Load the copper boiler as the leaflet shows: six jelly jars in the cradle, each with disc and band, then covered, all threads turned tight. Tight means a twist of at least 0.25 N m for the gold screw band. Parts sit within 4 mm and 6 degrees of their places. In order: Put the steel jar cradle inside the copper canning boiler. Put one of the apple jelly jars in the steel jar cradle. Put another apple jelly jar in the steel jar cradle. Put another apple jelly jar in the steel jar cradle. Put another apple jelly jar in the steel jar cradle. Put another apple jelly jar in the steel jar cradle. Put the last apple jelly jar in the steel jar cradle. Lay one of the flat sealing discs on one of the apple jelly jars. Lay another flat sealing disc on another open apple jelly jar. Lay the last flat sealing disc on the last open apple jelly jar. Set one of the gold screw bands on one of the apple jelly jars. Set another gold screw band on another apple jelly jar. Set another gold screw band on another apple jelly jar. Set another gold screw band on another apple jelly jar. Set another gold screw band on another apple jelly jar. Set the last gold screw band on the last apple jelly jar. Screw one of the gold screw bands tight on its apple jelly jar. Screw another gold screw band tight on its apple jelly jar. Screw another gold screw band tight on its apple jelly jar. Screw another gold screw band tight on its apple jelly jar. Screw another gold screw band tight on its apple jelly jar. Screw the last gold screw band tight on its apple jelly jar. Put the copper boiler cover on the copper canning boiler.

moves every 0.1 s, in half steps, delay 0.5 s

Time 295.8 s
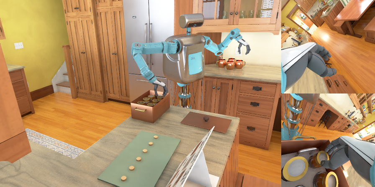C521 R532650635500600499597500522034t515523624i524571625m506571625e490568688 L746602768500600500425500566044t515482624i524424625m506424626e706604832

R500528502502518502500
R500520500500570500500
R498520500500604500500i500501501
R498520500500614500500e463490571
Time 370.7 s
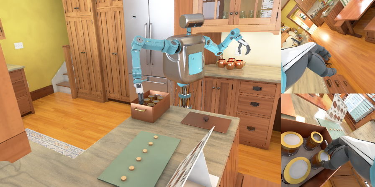C521 R494653611499600498505498400034t515522624i525570625m506572625e492555687 L747603769500600500425500566044t515482624i524424625m506424626e706604832

R498518504504514500500m501499501
R498518504506516500500
R500518504506516498500m501499500
R500518504506514498500
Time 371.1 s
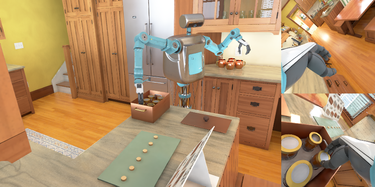C521 R495653611500600498495498400034t515522625i524570625m506572625e501545673 L747602769500600500425500566044t515482624i524424625m506424626e706604832

R500518504504514498500i500504500
R500518504504516500500t500501499m500498500
R500518504506516500500
R500518504506514498500
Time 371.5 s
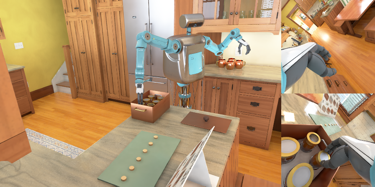C521 R494653611500600498485498401034t516522625i524571626m507572626e506543668 L747603769500600500425500566044t515482624i524424625m506424626e706604832

R498518506504516498500
R500518506504522498500t501502500m499498501
R500518506506532498500
R498516504506536498500t501502500e557500449
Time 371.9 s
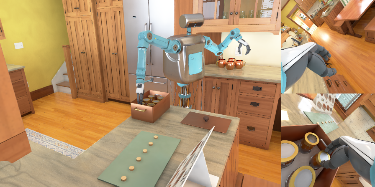C521 R494653611499600498476498403035t515522624i524571625m507572625e508542665 L747603769500600500425500566044t515482624i524424625m506424626e706604832

R498516506504538498500m499498501e583506432
R500516506504538498500t501503500i501502501e599516426
R502516506504538498500i500498500e607524430
R504516504504546496500i500497500e617538434
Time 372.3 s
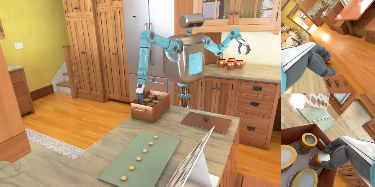C521 R494653611499600498463498407035t515522624i523571625m507572625e512541661 L747602769500600500425500566044t515482624i524424625m506424626e706604832

R504516504502558496500e629552440
R504518504502566498500t502505499e621552456
R504518506502574498500e593550472
R504518506502592496500
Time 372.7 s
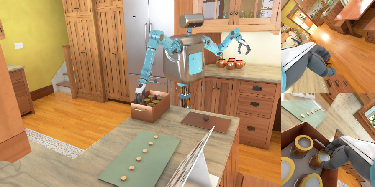C521 R494653611499600499440498420037t515521624i524575626m506571625e528540649 L747602769500600500425500566044t515482624i524424625m506424626e706604832

R502520504502596496500
R504524500502576498500t502506500m500500502
R504528498502554498500i500499499e474516497
R504532498500544496500e462514499
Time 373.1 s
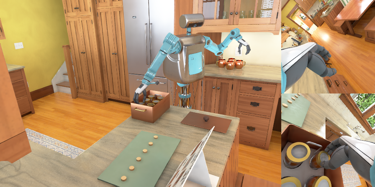C521 R494653611499600499413498450036t515521625i524572626m506571625e553548638 L747603769500600500425500566044t515482624i524424625m506424626e706604832

R504534498500550496500t503507499e452518499
R504536498500564496500t504507499e436526501
R504536498498578496500t505507499m500499503e420534504
R504534498498586496500e410544512
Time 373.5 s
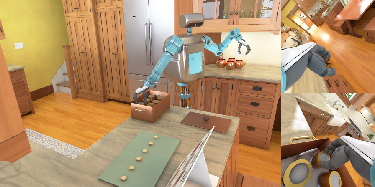C521 R494653611498600500400498505036t514521625i524572626m506571624e561552636 L747603769500600500425500566044t515482624i524424625m506424626e706604832

R504532498498582496500e414554514
R502524498496566496500t506506499e432546515
R502518498496550496500i500499500m499497503e444536517
R502510498496544496500e456530515
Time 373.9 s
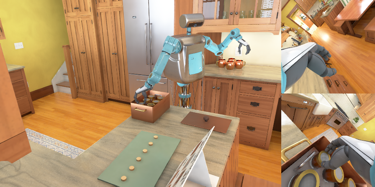C521 R494653611498600501410498543035t512522624i524571625m507573624e552553637 L747603769500600500425500566044t515482624i524424625m506424626e706604832

R502506498496536498500i500498501e466524513
R500508498496522498500i500500501
R502508498496508498500t498498501
Rt497496501
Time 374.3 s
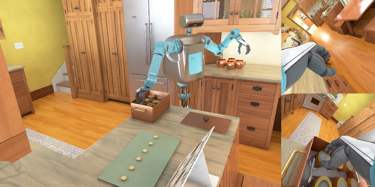C521 R494653611499600502442498582035t515522624i524572625m507573625e537560639 L747603769500600500425500566044t515482624i524424625m506424626e706604832

Rt497496501i500500499m499498500
Rt498497500
R504504496m500498499
R504496496m500498499
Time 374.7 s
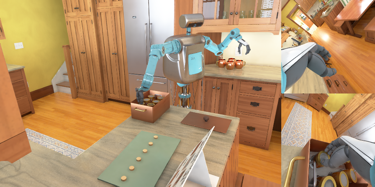C521 R494652611500600501460499592030t518527624i524571626m506571627e530565641 L746602769500600500425500566044t515482624i524424625m506424626e706604832

R502484498e482486510
R500472502m500501499e476478516
R500478502e486482512
Re498492504
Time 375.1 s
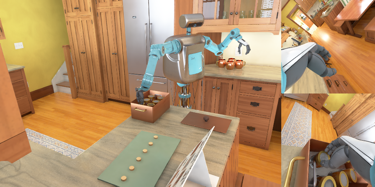C521 R494652611500600501460499592033t516523624i524571625m506571627e529564642 L746602769500600500425500566044t515482624i524424625m506424626e706604832

hold
hold
hold
R498506502500484500500
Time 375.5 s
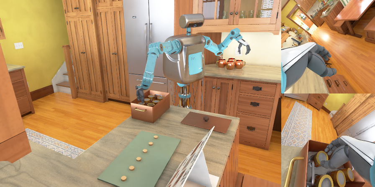C521 R495649611500600500460500592034t515522624i524571625m506570625e527561643 L746602768500600500425500566044t515482624i524424625m506424626e706604832

R496510502500464500500
R498508502500434500500
R500502500500408500500
R500500502500394500500e526424511
